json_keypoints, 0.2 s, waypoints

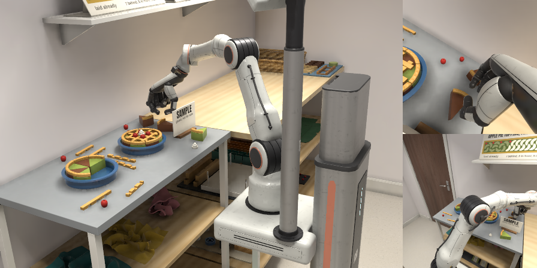R 670 -259 923, -7 16 -98, 100 5 -6, 10, tips 25 44 154, 25 90 157, 9 61 105, -14 57 94, -31 55 84. Base. Camera -468 1326 1564, 48 -80 -35, -86 -50 -4
{"arm": {"points": [678.2, -278.5, 1041.5, 655.0, -259.8, 924.3, 685.3, -258.2, 922.5], "thumb": [24.7, 43.9, 154.3], "index": [24.7, 89.8, 157.1], "middle": [8.7, 61.5, 105.1], "ring": [-14.4, 57.1, 93.6], "little": [-30.7, 55.4, 84.3]}, "base": [0.0, 0.0, 0.000]}

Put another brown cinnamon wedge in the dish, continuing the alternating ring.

{"arm": {"points": [678.2, -277.3, 1041.5, 655.1, -258.7, 924.3, 685.2, -257.1, 922.5], "thumb": [24.6, 43.4, 154.6], "index": [24.6, 89.3, 156.9], "middle": [8.7, 61.9, 104.8], "ring": [-14.5, 57.1, 93.0], "little": [-30.4, 55.3, 84.2]}, "base": [0.0, 0.1, 0.000]}
